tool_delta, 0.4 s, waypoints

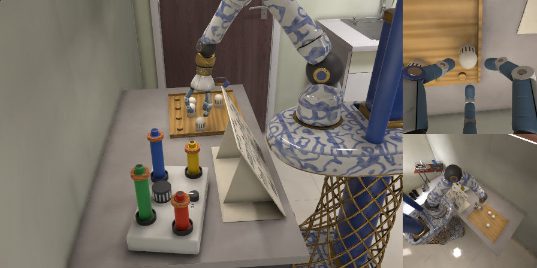R -23 651 1275, -12 99 -8, -46 -12 -88, 55, tips 0 -36 146, 31 18 146, -31 18 146. Base. Camera 1552, -2 51 86, 100 3 0

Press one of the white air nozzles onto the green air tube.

R501497522500500500492t500501500i499499500m502499500 B500500500
